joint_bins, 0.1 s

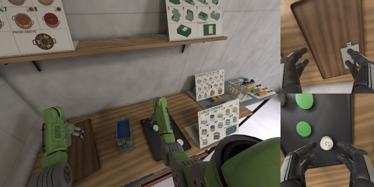R joints 14 20 11 75 130 135 35, 545 -315 932, 0 0 -100, 17 99 0, 51, tips 19 -34 147, 18 34 147, -18 34 146, -18 -34 146. L joints 10 14 52 38 133 130 24, 589 289 1000, 0 0 -100, 15 99 0, 106, tips 18 61 146, 18 -61 146, -18 -61 147, -18 61 147. Torso joints 832. Base. Camera 115 -28 1688, 72 -25 -65, -32 -95 0

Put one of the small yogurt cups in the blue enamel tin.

128 128 127 127 130 125 130 104 128 128 128 128 128 128 128 128 128 128 128 128 128 128 128 128 128 128 128 215 128 128 128 128 128 128 128 128 128 128 128 128 128 128 128 128
